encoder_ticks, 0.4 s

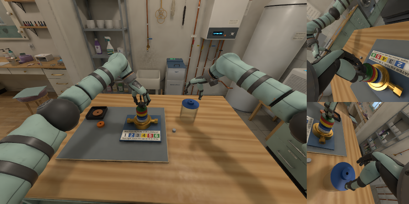R joints 86 51 -54 63 116 -80 6, 661 -189 167, 0 0 -100, 71 71 0, 66, tips 13 0 105, 17 78 105, 4 79 105. L joints 93 28 -49 38 147 -119 -38, 597 73 152, 1 1 -100, 35 94 1, 26, tips 14 -20 105, 19 -58 106, 4 -58 105. Torso joints 237. Base. Head 1 28. Camera 156 1 487, 81 2 -59, 2 -100 0
3028,2625,1432,2762,3369,1136,2114,66,13,0,105,17,78,105,4,79,105,3101,2367,1487,2484,3725,695,1614,26,14,-20,105,19,-58,106,4,-58,105,237,0,0,2048,2064,2371

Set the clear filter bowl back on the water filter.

3026,2626,1432,2765,3368,1138,2115,66,13,0,105,17,78,105,3,79,105,3015,2522,1461,2840,3465,1056,1955,37,14,-13,105,18,-66,106,4,-66,105,238,0,0,2048,2064,2371
